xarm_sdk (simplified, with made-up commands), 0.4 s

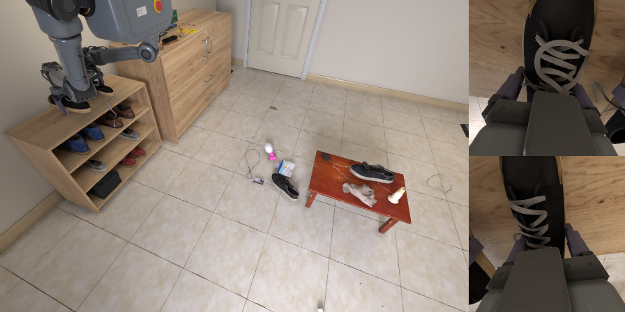R 514 -94 683, 13 -1 -99, -1 -100 1, 70. L 517 107 683, 14 0 -99, -1 -100 0, 87. Base. Camera -727 770 1405, 23 -65 -72, -93 -37 3
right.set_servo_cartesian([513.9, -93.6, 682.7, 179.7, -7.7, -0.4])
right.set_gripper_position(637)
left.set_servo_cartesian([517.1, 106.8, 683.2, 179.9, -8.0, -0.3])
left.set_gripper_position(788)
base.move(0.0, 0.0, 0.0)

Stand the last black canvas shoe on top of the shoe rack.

right.set_servo_cartesian([528.5, -91.7, 647.7, 180.0, -8.3, -0.9])
right.set_gripper_position(552)
left.set_servo_cartesian([533.0, 108.6, 647.4, 179.9, -8.0, -0.8])
left.set_gripper_position(430)
